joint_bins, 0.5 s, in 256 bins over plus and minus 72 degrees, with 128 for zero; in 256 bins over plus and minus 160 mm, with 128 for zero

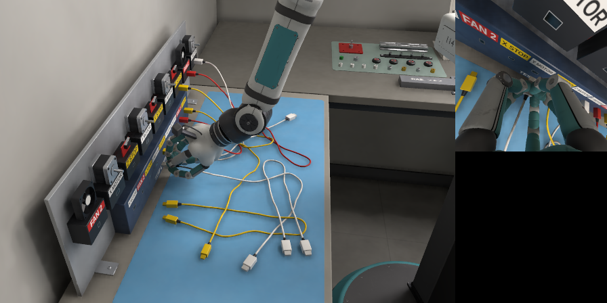R joints 7 70 92 20 -34 101, 749 -130 55, 73 -28 -63, -53 -81 -25, 8, tips 0 -12 140, 6 -3 138, 7 8 141, -2 14 142, -12 -12 143. Torso joints 896. Camera 723 708 688, -10 -80 -59, -99 14 -1

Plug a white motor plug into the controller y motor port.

128 129 124 129 130 128 0 128 128 128 128 128 128 128 128 128 128 128 128 128 128 128 128
